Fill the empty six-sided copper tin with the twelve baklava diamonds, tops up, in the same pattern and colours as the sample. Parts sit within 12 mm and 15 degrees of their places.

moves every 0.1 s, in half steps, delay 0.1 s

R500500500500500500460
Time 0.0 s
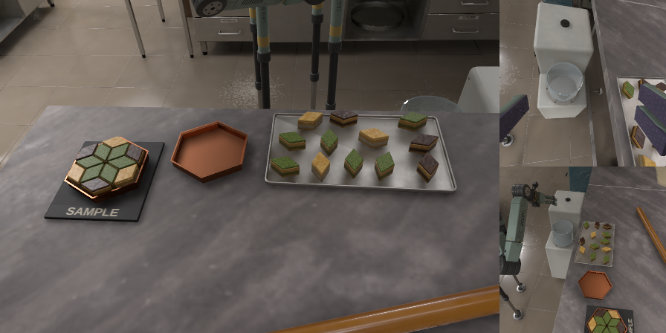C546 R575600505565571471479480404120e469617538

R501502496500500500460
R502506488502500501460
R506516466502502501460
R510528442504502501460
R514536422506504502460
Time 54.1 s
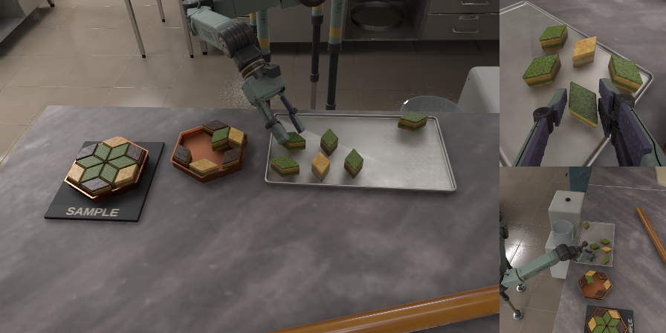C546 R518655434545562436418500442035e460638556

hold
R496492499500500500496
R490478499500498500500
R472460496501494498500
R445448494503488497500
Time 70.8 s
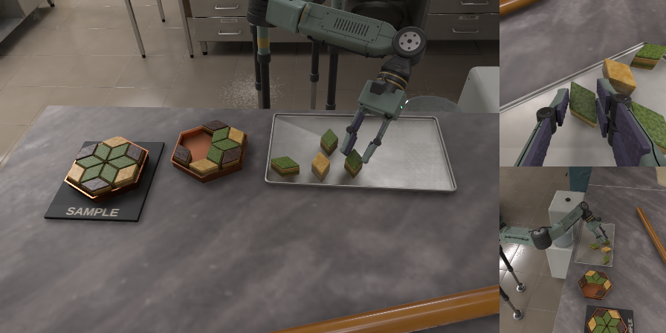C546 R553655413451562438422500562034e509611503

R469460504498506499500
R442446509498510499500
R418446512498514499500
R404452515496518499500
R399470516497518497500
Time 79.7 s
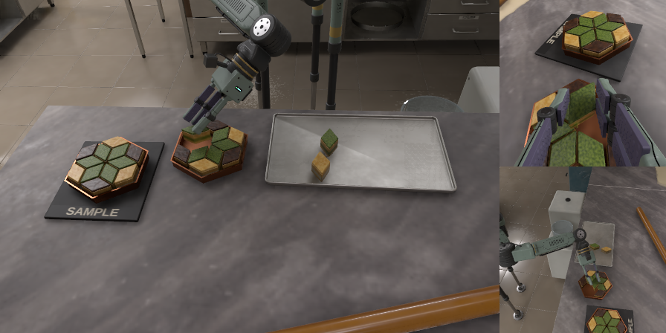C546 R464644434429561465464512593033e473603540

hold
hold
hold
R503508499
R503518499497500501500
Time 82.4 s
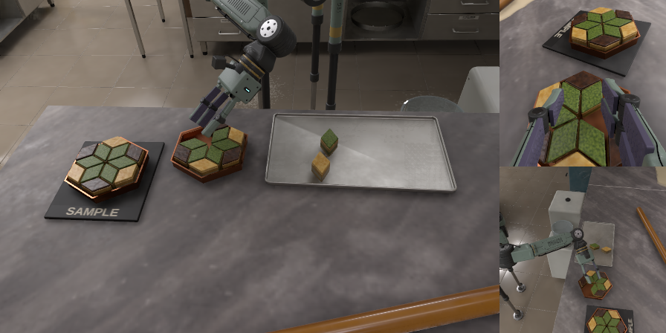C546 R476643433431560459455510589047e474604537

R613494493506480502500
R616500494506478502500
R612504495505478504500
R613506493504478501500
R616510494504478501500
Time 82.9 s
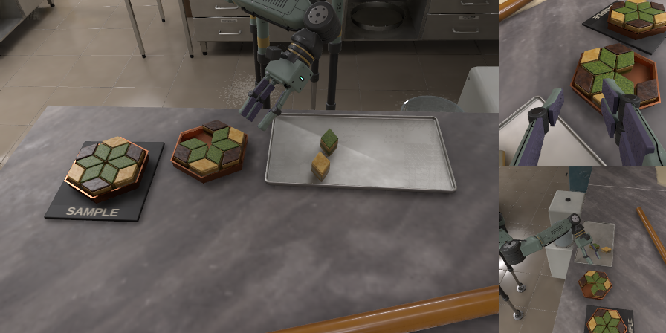C546 R506642432439560448438505579047e482603528

R614512495506480502500
R615514493506478502500
R604516494504480501500
R592516496504482501500
R566512498504488501500
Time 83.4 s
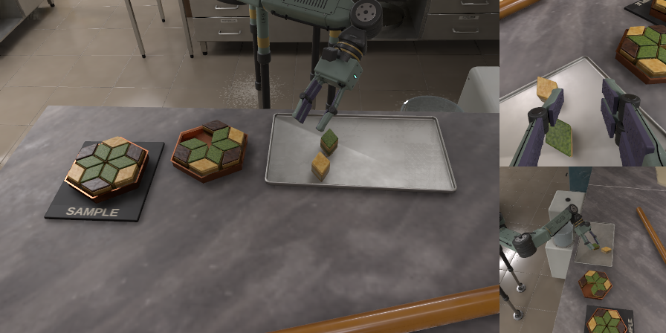C546 R535646431448561440425501566047e493603517

R534506499502494501500
R513504500
hold
hold
hold
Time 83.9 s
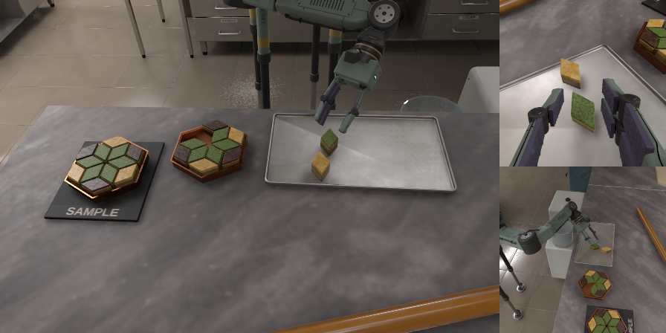C546 R542647431450562439422500563047e495604515

R498508499
R498520499
R500528500
R500530500
R500524500
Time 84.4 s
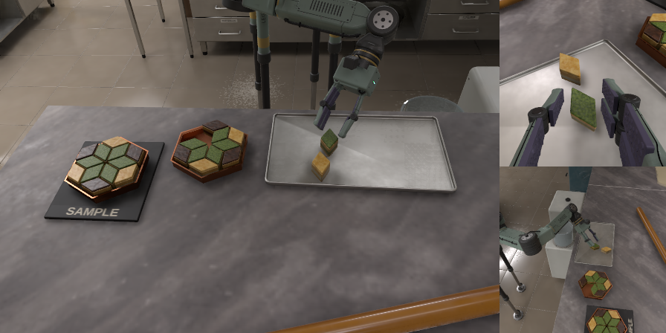C546 R542652431451562439422500563047e495606514

R500516500
hold
hold
hold
R500500500500500500484
hold
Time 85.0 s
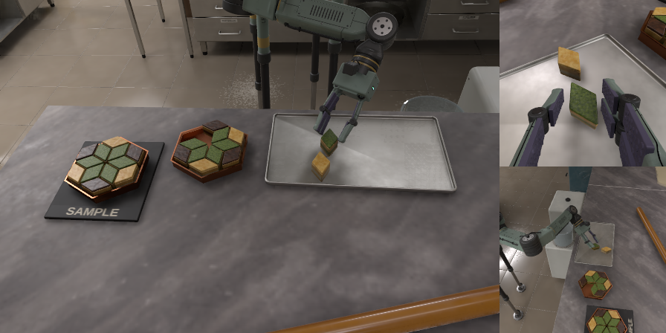C546 R542654431451562439422500563047e495607513

hold
hold
hold
hold
R496492501500498500500
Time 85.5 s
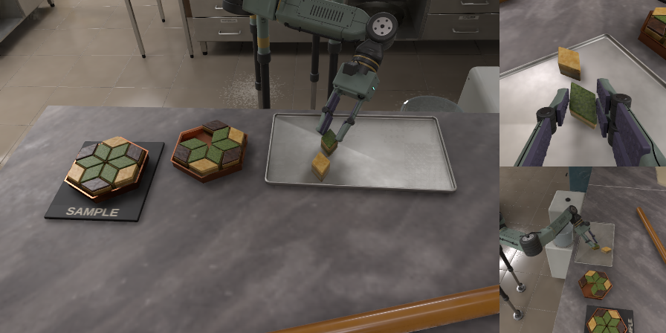C546 R542654431451562439422500563034e495607513

R487478502500498500496
R468462506498494499500
R442446509499488497500
R417444513499484496500
R404452515499480496500
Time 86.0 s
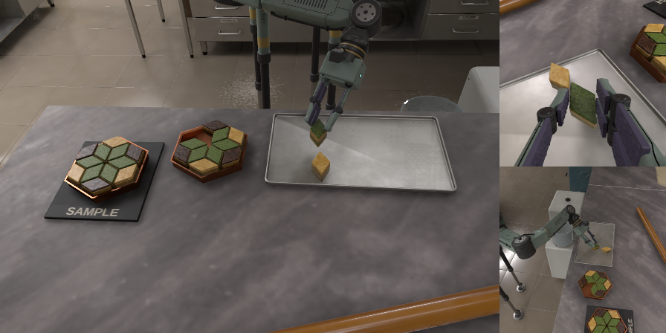C546 R531644433457562434417502556033e483603525

R399470516499480497500
R397486515497480497500
R397498515497480497500
R397502515499480497500
R399504516499480497500
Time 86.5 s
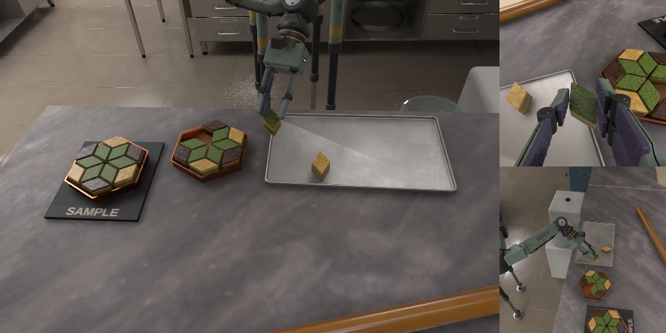C546 R504640436472562427408505540033e465609552

R397506517498480495500e462540597
R397508517498480495500e472538588
R399510518499480497500
R401512516499480497500
R410512515499482497500
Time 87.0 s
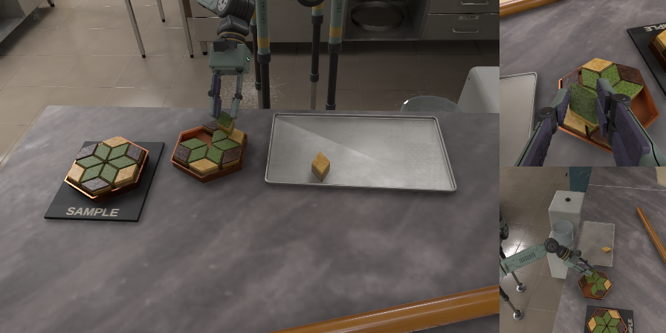C546 R476642440488562422403509522033e457620573

R430508512499486497500
R455506508498492499500
R480504502498496499500
R494502500
hold
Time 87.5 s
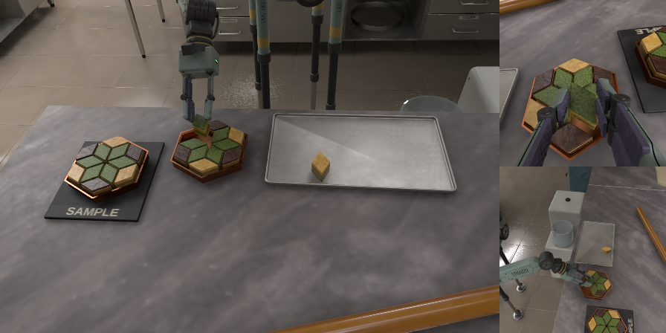C546 R466644442495561421402511514033e456625578

hold
R502508501
R504518501500498500500
R504530501
R502534501
R503534499
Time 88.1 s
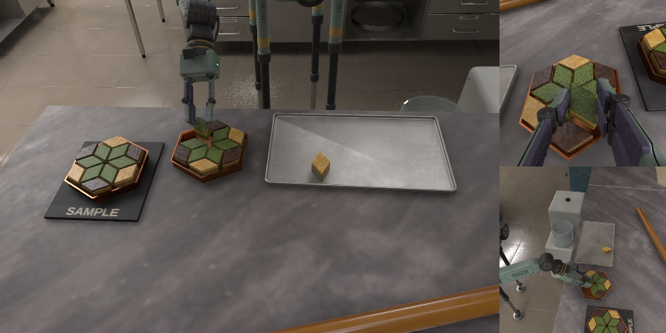C546 R466648442496561421402511514033e456628579

R504528499
R504522499
R502512501
R500504500
hold
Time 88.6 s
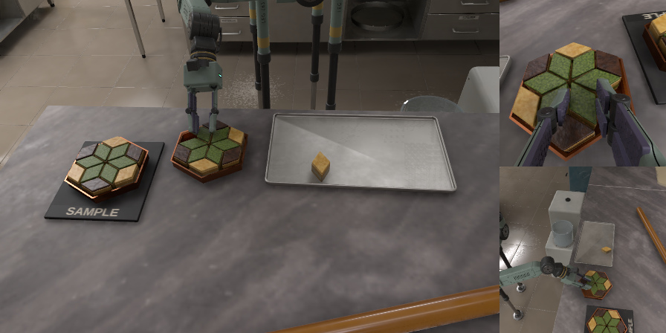C546 R467654442496561421402511514033e456631579

hold
R500502500500500500510
hold
hold
hold
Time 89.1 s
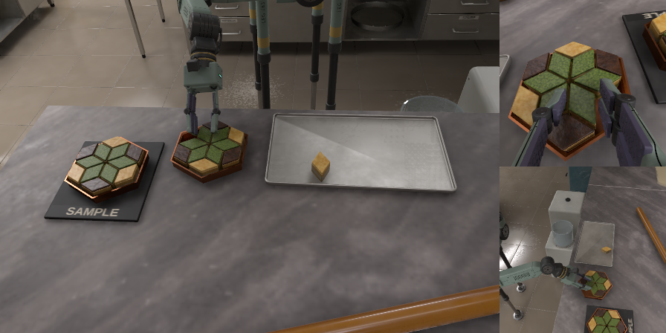C546 R467654442496561421402511514043e456631579

R500492500
R500480500
R503464497500498500500
R511452493502496501500
R533450484505492504504
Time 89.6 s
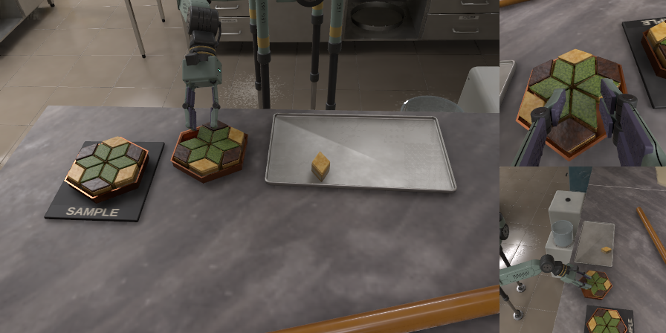C546 R468647441497561421401510512043e456627578

R560456472511484506500
R582474461517478506500
R597488453519474507500
R603500449518474508500
R604504450520472509500
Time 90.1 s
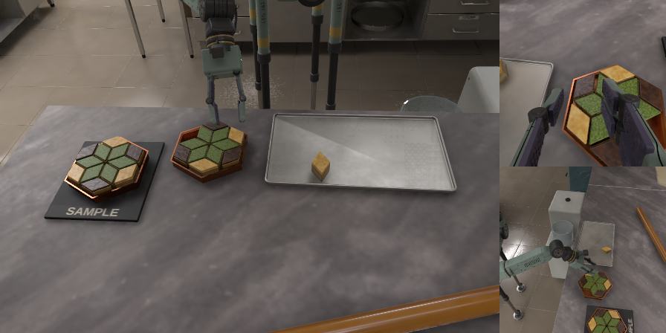C546 R490641431507571430400504494047e461617559

R602504451521472507500
R604506451519472507500
R601512453519474507500
R601516453518474508500
R597516453518474508500
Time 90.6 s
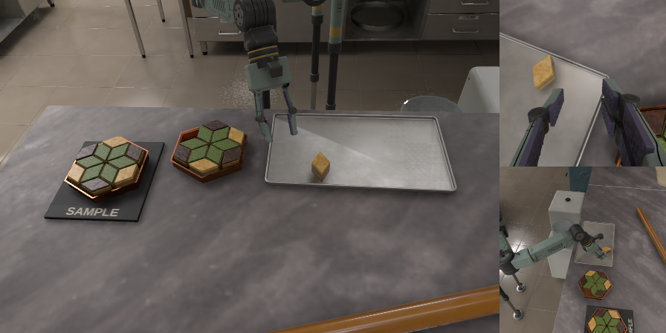C546 R517644419517584448405500469047e474612533

R592514456516476508500
R569512467513482505500
R543508481508488503500
R520504490
hold
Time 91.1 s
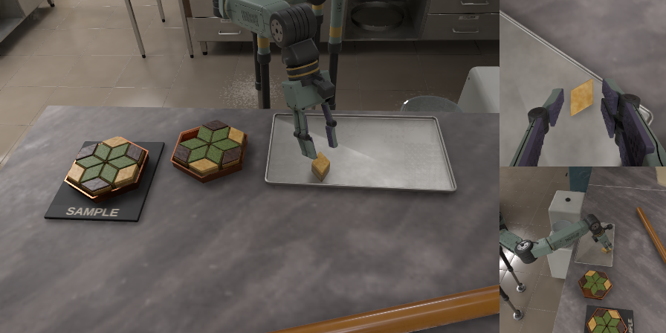C546 R533647411521589460411500455047e487611518

hold
R497500501500500500500
hold
hold
R501510498
R501522498
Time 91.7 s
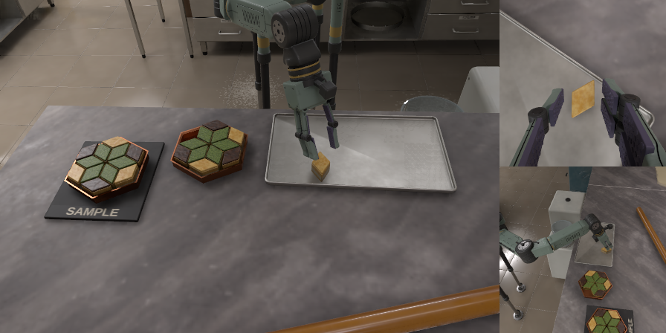C546 R533647411520589460411500455047e487612518

R501530498
R498530499
R500524500
R500516500
hold
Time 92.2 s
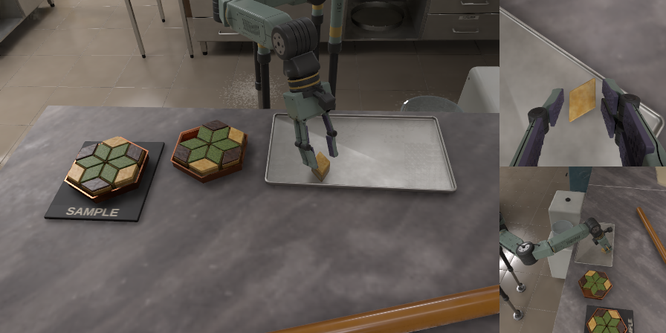C546 R533653411521589460411500455047e486615518

hold
hold
R500500500500500500484
hold
hold
hold
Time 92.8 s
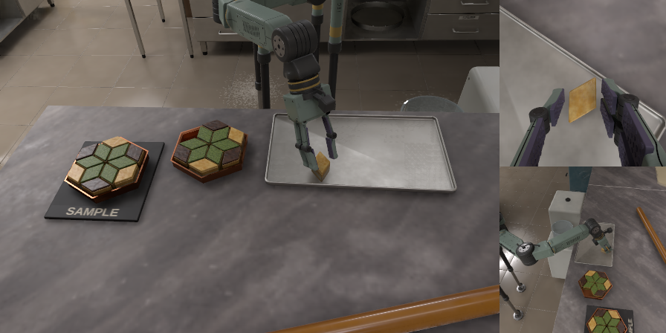C546 R533654411520589460411500455039e486615518

hold
hold
R497492503500500500496
R490480505500502500500
R471460511500506500500
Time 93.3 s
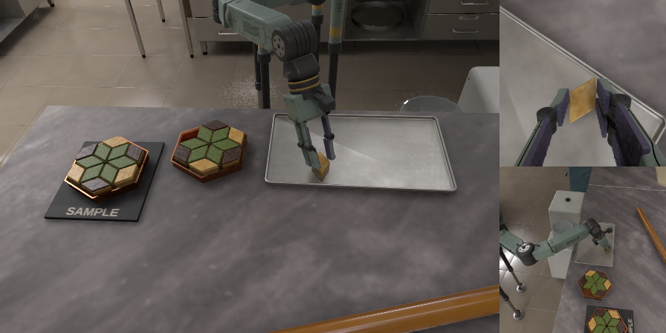C546 R533653411520589460411500455033e486614518

R448446522501512498500
R428442530501516496500
R416452534499520496500
R413472537501520496500
R408488538501520496500
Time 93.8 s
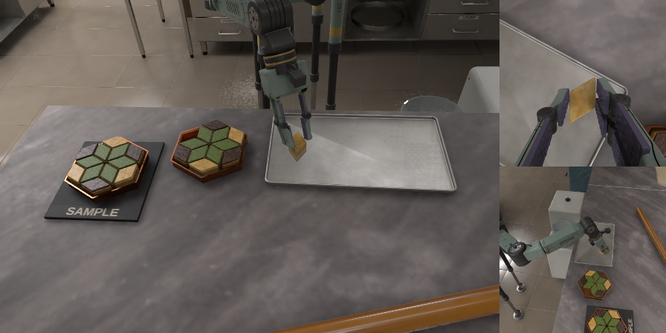C546 R516641418517589457405502468033e478609529

R411496537502520494500
R411500537501520496500
R409500536501520496500
R409502536501520496500
R411504537501520496500
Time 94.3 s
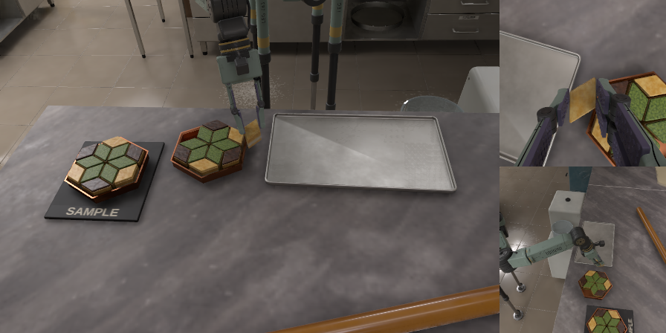C546 R491640428512588455401507486033e469609542

R411506537501522496500
R408508538501522496500
R410510539501520496500
R415510536501520496500
R420510534501518496500
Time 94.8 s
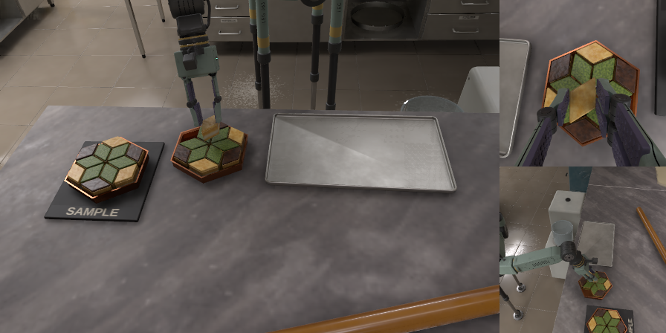C546 R468642437507589454401511505033e464611554

R438510527501514498500
R461508516500508500500
R483504507500504500500
R493500502500502500500
hold
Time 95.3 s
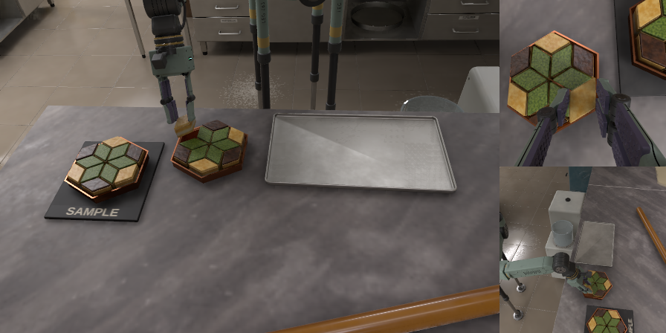C546 R456644442505589454402512514033e462612557

hold
hold
R503508499
R504518499498500499500
R504530499
R504534501
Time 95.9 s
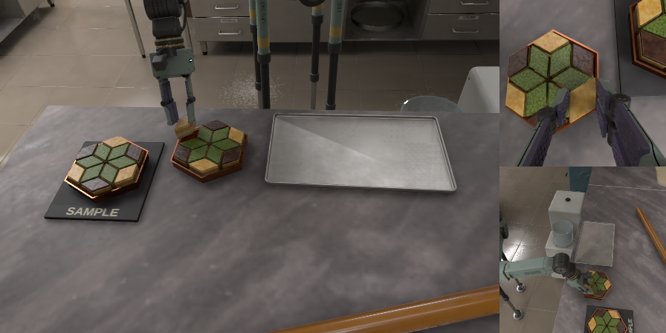C546 R456646442504588453402512514033e461614558

R504534499
R503528499
R502520501
R502512501
hold
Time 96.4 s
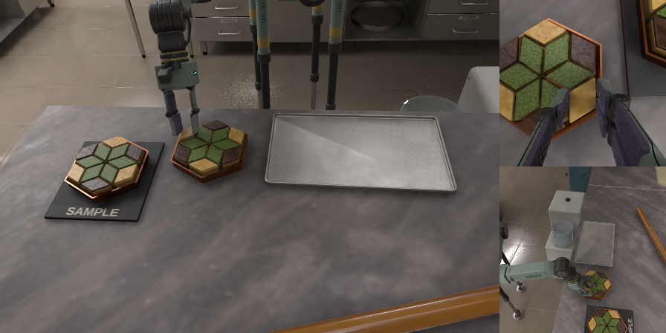C546 R457653442504588453402512514033e461617559

hold
R500500500500500500510
hold
hold
hold
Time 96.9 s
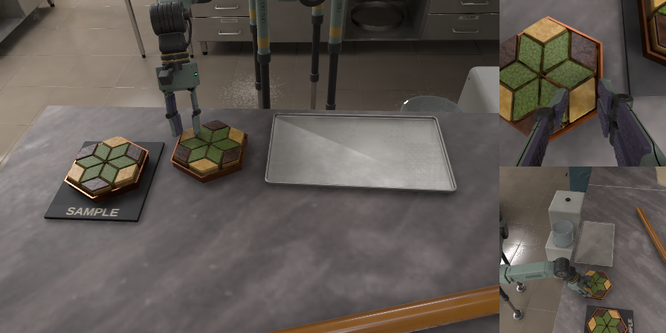C546 R457654442504588453402512514043e461617559

R500498500
R500490500
R500476500500500500537
R501458503
R504442506
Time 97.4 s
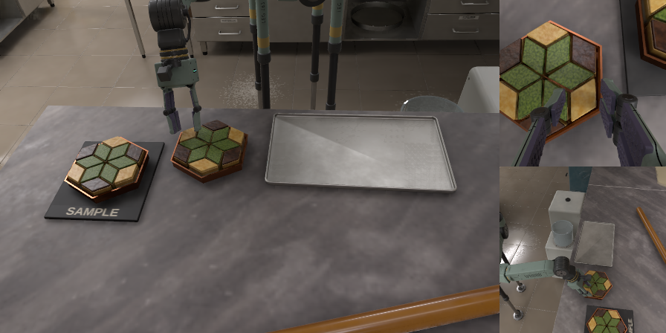C546 R457649442504588453402512514048e461615559

R514432520
R522426533
R522430535
R517440525
R509464512
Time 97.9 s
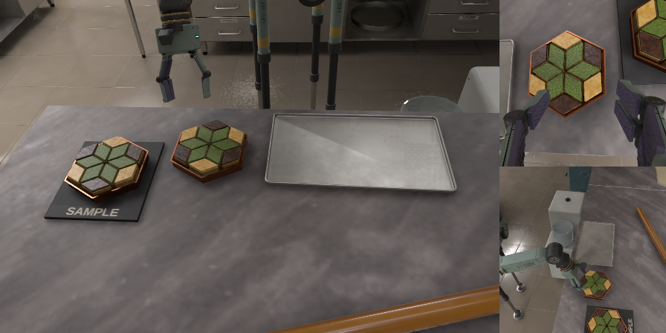C546 R461631449504588453402512514080e462606563

R503486503
hold
hold
hold
hold
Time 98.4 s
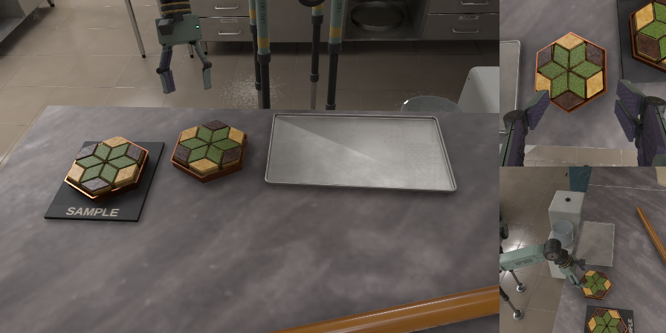C546 R462629449504588453402512514080e463605563

hold
hold
hold
hold
hold
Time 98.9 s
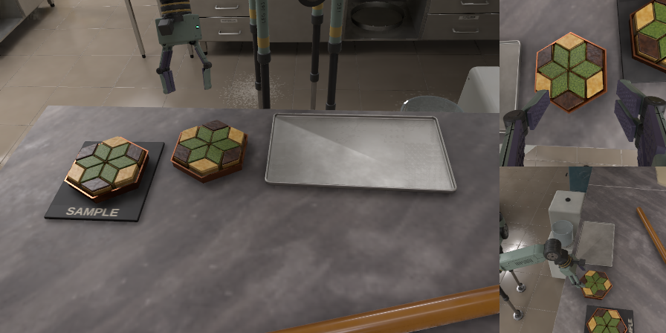C546 R462629449504588453402512514080e463605563

done
